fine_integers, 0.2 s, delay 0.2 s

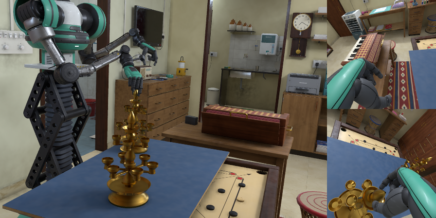R 369 96 332, 0 2 -100, 85 -53 -1, 19, tips 16 24 125, 15 70 125, 7 45 63, -9 42 56, -22 42 51. L 279 462 461, 16 -33 -93, -91 -42 0, 28, tips 15 -17 124, 15 -76 126, 7 -43 74, -10 -40 66, -22 -39 60. Base. Camera 1073 -1378 581, -34 92 -20, 93 36 6
36870,9645,33177,-27298,-15116,-207,1874,1635,2362,12471,1506,6985,12537,662,4486,6264,-919,4209,5612,-2188,4153,5105,27885,46191,46094,24536,-15641,4657,2815,1508,-1665,12425,1498,-7637,12557,668,-4323,7362,-1010,-4010,6596,-2167,-3876,5954,0,0,0

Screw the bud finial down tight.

36895,9685,33144,-25623,-17784,-170,2039,1532,2226,12457,1510,7109,12537,662,4386,6864,-1035,4003,6372,-2087,3921,5773,27904,46164,46101,24536,-15642,4653,2876,1513,-1670,12426,1502,-7622,12546,669,-4355,7339,-1014,-4011,6597,-2120,-3911,5890,3,21,1
